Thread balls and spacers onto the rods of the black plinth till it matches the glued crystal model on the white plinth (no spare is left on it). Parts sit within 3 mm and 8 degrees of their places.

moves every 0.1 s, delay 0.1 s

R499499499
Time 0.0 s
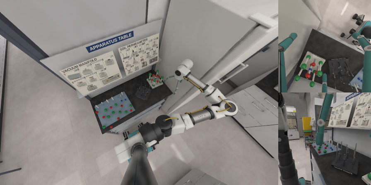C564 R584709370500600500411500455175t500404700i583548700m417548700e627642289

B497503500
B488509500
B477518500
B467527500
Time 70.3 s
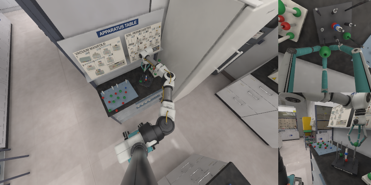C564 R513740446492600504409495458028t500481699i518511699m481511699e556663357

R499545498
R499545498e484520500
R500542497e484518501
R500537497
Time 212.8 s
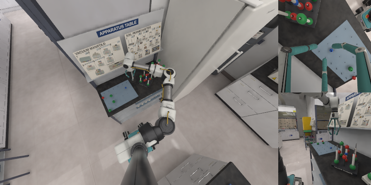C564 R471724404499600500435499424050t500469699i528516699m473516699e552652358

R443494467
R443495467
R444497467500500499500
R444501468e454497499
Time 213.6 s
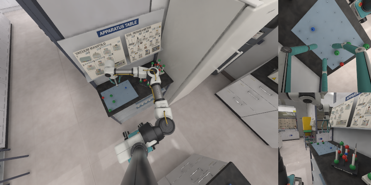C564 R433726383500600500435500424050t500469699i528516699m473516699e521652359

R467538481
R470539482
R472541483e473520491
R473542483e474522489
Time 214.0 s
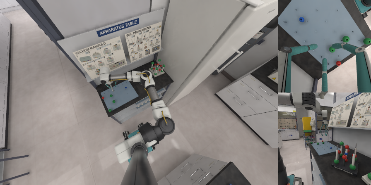C564 R420739376500600500435500424050t500469699i528516699m473516699e510660356

R475542484e475524488
R477541485e475525487
R480535488e478520488
R485526491
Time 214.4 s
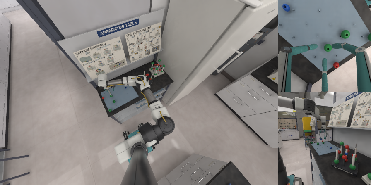C564 R411755370500600500435500424050t500469699i528516699m473516699e500668352

R491514494
hold
hold
hold
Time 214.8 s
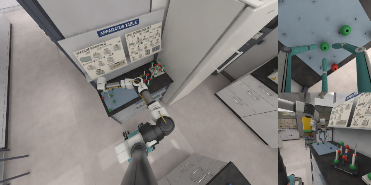C564 R407762368500600500435500424050t500469699i528516699m473516699e496672349

R500505499
R501511498
R501518498
R500520498
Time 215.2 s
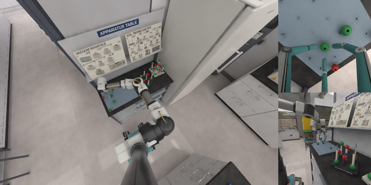C564 R407764368500600500435500424050t500469699i528516699m473516699e496673349

R500519499
R500516499
hold
R500504498
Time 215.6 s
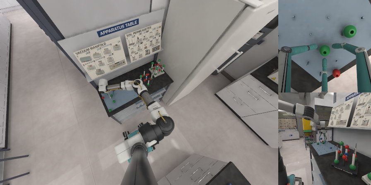C564 R408771368500600500435500424050t500469699i528516699m473516699e495677348

hold
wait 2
Rt500502500i498499500m502499500
Rt500504500i496498500m503498500
hold
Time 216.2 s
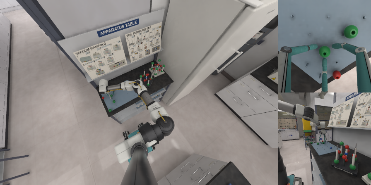C564 R408773368500600500435500424050t500469699i527516699m473516699e495678348

Rt500504500i496498500m503498500
Rt500504500i496498500m503498500
Ri496498500m503498500
Rt500504500i496498500m503498500
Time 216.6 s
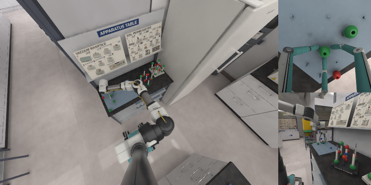C564 R408772368500600500435500424039t500475699i522513699m477513699e495678348

Rt500504501i496498501m503498501
Ri497498501m503498501
Rt500499500i499499500m501500500
Rt500504498i494496497m506497498
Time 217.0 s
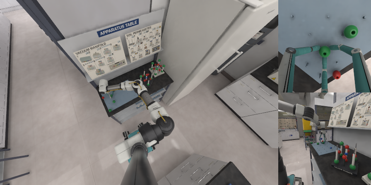C564 R408772368500600500435500424032t500478700i519511700m480511700e495678348

Rt500510497i488493495m512493496
R500497499t500513496i484491494m516491494
R500489499
R501479499i486491495
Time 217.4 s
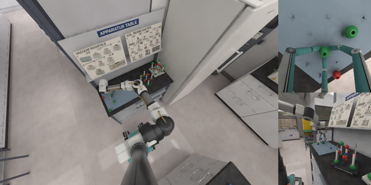C564 R408772368500600500435500424029t500480699i517511699m481511699e495678348

R505470503m514491495
R513466508i486490495e514480511
R526468518
R538473526
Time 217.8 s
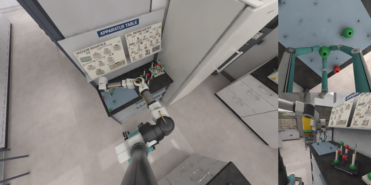C564 R411762370500600500435500424029t500480699i517511699m481511699e499673350

R547478532
R550480535
R551480536e541486512
R551481536
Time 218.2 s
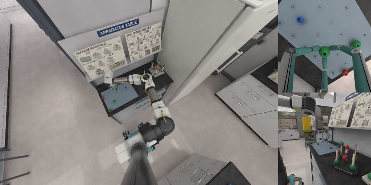C564 R427754382499600500435500424029t500480699i517511699m482511699e513668356

R551480535
R551481535
R550480535
R550480535e533490502
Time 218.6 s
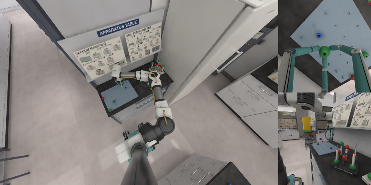C564 R447747397499600500435500424029t500480699i517511699m482511699e531663359

R550480535500500499500e530488501
R551480536e528489500
R551481536e525491499
R551480536e524492498
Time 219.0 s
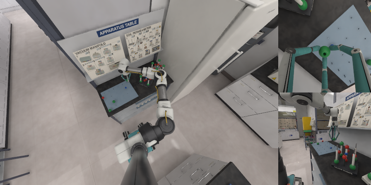C564 R465740411500600500435500424029t500480699i517511699m482511699e542658359

R551481535e521493498
R551482535e519494497
R551481535e514493498
R551481536
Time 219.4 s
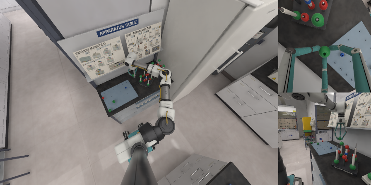C564 R481735422500600500435500424029t500480699i517511699m482511699e548656359

R551483536
R551486535
R550488534
R547490532
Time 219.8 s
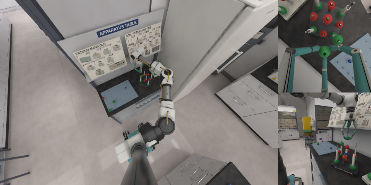C564 R499730436500600499435499424029t500480699i517511699m482511699e550655358

R538492526
R528495518
R515497509
hold
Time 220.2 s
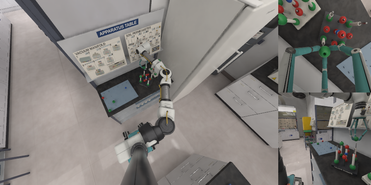C564 R513728446500600499435499424029t500480699i517511699m482511699e546655359

hold
hold
hold
hold
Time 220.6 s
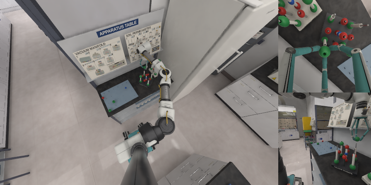C564 R513728446500600500435500424029t500480699i517511699m482511699e546655359

hold
R499498497
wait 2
R500503496500500501500
R500508495500500502500
R501511495e501504500
R501511496
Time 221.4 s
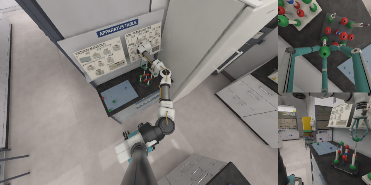C564 R513730446499600500435499424029t500480699i517511699m482511699e547656359

R500509497501500501500
R499511497
R500515498
R499519498
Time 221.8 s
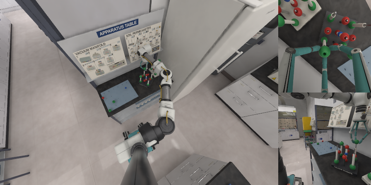C564 R513734445498600500435499424029t500480699i517510699m481511699e549657358

R499518498
R499513497
R500506497
hold
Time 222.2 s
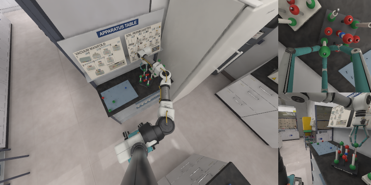C565 R513741445498600500435499424029t500480699i517510699m481511699e548660358

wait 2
Rt500508498i490493497m510493497
R500497497t500503499i497498499m503497499
Rt500499500i501500500m499500500
R499494498t500499500i501501500m499501500
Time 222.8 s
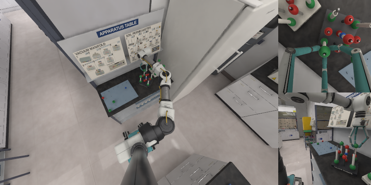C564 R513742445498600500435499424030t500479699i518511699m481511699e548661358

R499486498t500498500i501501500m499501500
R498476497t500498500i502501500m498501500
R494464492t500494500i506503500m495503500
R488457484t500493500i508504500m494504500
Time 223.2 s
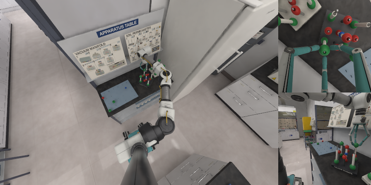C565 R512735445498600500435499424038t500475699i521513699m478513699e550658358

R475462472t500494500m495503500
R464473461
R456484454499500499500
R454489452
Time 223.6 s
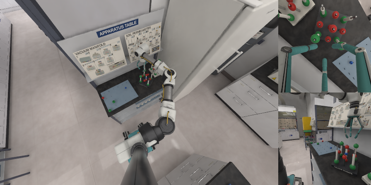C564 R503725436498600501435499424050t500469699i527516699m473516699e555654357

R453493452
R453495452
R453496451
R453497451
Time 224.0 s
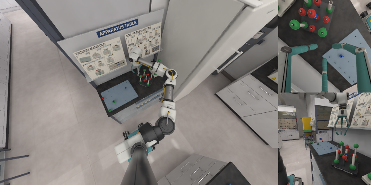C564 R485723417499600501435500424050t500469699i527516699m473516699e556655357

R453498451
R453498452
R453498452
R453499452
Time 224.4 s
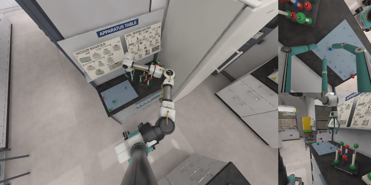C564 R470722402499600500435500424050t500469699i527516699m473516699e553655358

R453501451499500499500
R453504452
R454509452
R455513453
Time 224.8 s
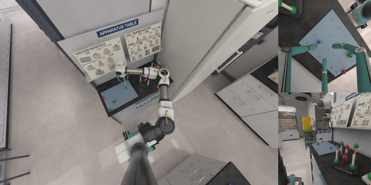C564 R454723385500600500435500424050t500469699i527516699m473516699e543657359

R457518455e470481501
R458522457
R463525462
R466529464
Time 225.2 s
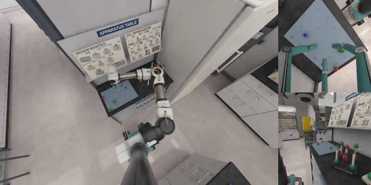C564 R439730370500600500435500424050t500469699i527516699m473516699e531653360

R470531468
R471533470
R473537471
R474539473e475520494
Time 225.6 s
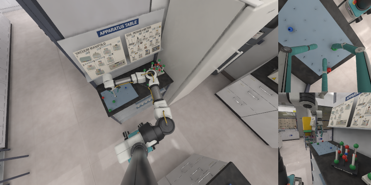C564 R428741359500600499435500424050t500469699i527516699m473516699e521659359

R477541475e477521493
R479541478
R484535482
R488527486
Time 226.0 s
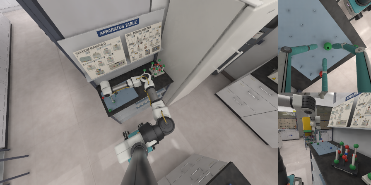C564 R420756351500600499435500424050t500469699i527516699m473516699e511666356

R493515492
hold
hold
hold
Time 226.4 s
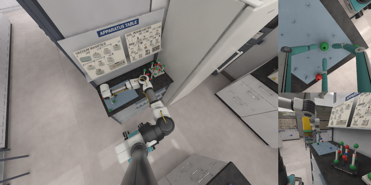C564 R418762348500600499435500424050t500469699i527516699m473516699e508671354

hold
hold
R500500499
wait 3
R500505499
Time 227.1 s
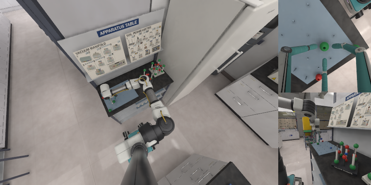C564 R418762348500600499435499424050t500469699i527516699m473516699e508671354

R501511499
R501517499
R500520499
R500519499
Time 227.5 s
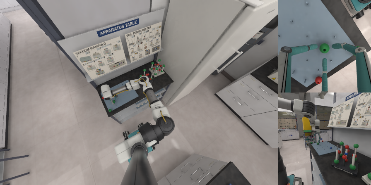C564 R419767348500600499435500424050t500469699i527516699m473516699e508673354

R500516499
R500509499
hold
hold
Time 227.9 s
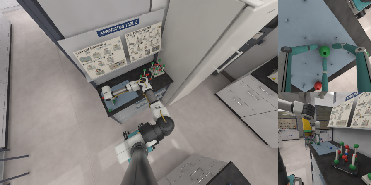C564 R419772348500600499435499424050t500469699i527516699m473516699e508677353

hold
Rt500504500i496497500m504497500
hold
Ri496498500m504498500
Rt500504500i496498500m504498500
Ri496498500m504498500
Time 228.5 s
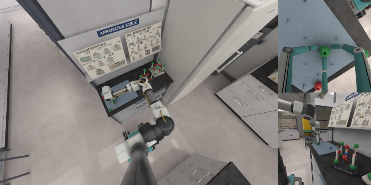C564 R419772348500600499435499424041t500473699i523513699m477513699e508677353

Rt500504500i496498500m504498500
Rt500503500i496498500m504498500
Rt500503500i496498500m504498500
Rt500499501i500499500m499500500
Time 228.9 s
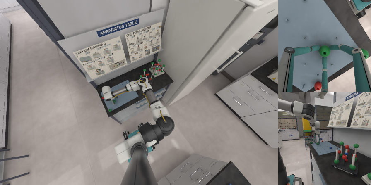C564 R419772348500600499435499424033t500477699i519511699m480511700e508677353

Rt500503499i494497498m506496498
Rt500508498i488493496m512493496
Rt500510496i486492495m514492495
R500494499
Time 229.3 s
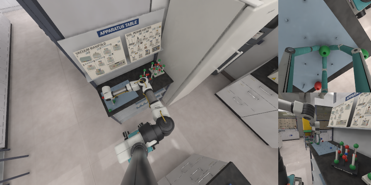C564 R419772349500600499435499424030t500478699i518510699m481510699e508677353

R500484499t500509498
R503473501
R508465505e510480507
R519463512e521477510
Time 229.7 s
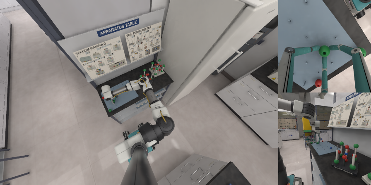C564 R419768349500600500435500424029t500478699i518510699m482510699e509674354

R532465522e535476512
R543469529
R549470533
R550470534
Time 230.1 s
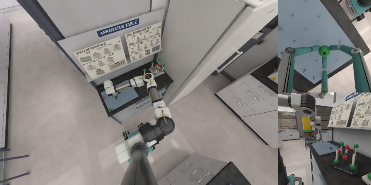C564 R431754358499600500435499424029t500478699i518510699m482510699e525665359

R550470534
R550471534e546481502
R550471534
R550472534
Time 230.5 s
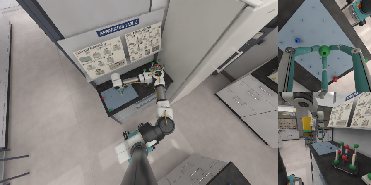C564 R446745369499600500435499424029t500478699i518510699m482510699e538660360

R550474534
R551476535i488492496m512494496
R552479536e539491492
R553480536e538489491
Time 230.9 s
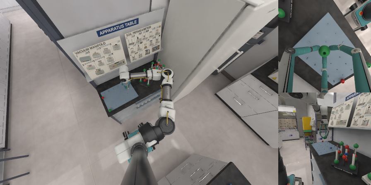C564 R467735383499600499435499424029t500478699i518510699m482510699e557654357

R553482536
R554486536501500499500
R554488537t500507498i491494497m510494497
R554490538
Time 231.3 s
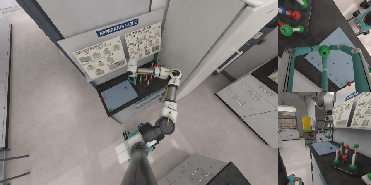C564 R483730395499600499435499424029t500478699i518510699m482510699e566652355

R555492537e522499491
R555494537e519499492
R555496537e516500493
R555498537e511500495
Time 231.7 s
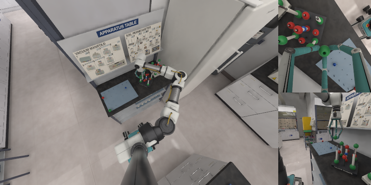C564 R503728409500600500435499424029t500478699i518510699m482510699e575652351

R555499537
R554498537
R552498536
R546498531
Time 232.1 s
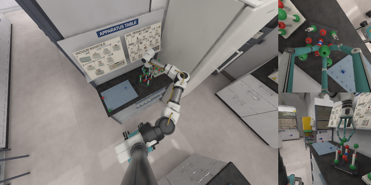C564 R522728423499600500435499424029t500478699i518510699m482510699e578653349

R535498523
R522498514t500509497i489493496m511494496
R511498506
hold
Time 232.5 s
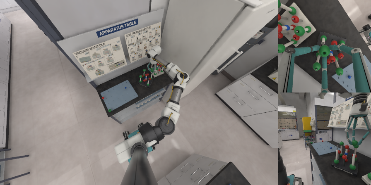C564 R537728433499600500435499424029t500478699i518510699m482510699e577653350

Rt500508498
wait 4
R499498498
hold
hold
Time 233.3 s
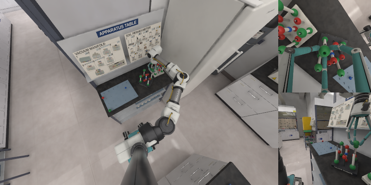C564 R537728434500600500435500424029t500478698i518510699m482510699e577653350

R498503497499500500500
R498508497499500501500
R498511497499500501500i488493496m510493497e496503502
R499511497e497503502
R499510498e497503501
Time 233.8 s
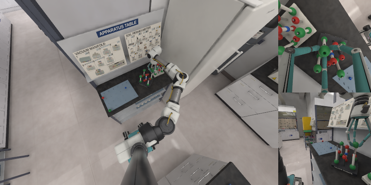C564 R537731433499600499435499424029t500478698i518510699m482510699e577654350

R499511497
R499515498
R499519498
R499518498
